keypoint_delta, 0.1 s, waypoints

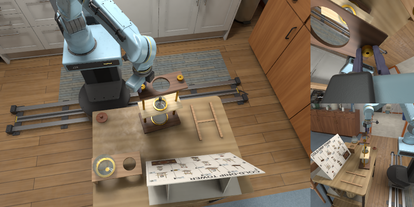R -43 677 476, 0 100 0, -55 0 -83, 23. Base. Camera 1742, 0 87 50, 100 0 0

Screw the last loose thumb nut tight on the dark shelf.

R507501493508500474488500525 B500500500
